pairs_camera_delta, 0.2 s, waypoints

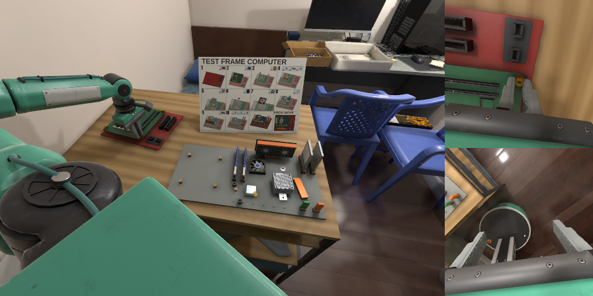R 431 150 260, 0 68 73, 77 47 -44, 110. L -340 -57 778, 1 68 73, -36 69 -63, 14. Base. Head 40 47. Camera 576, 0 -68 -73

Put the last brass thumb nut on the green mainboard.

R: position x=+0 y=+0 z=+0 rotation rx=+0.1 ry=+0.0 rz=+0.0 | L: position x=+2 y=-1 z=+2 rotation rx=+0.4 ry=+18.1 rz=+19.5 grip=-5 | base forward=+0 left=+0 turn_left=+0.0
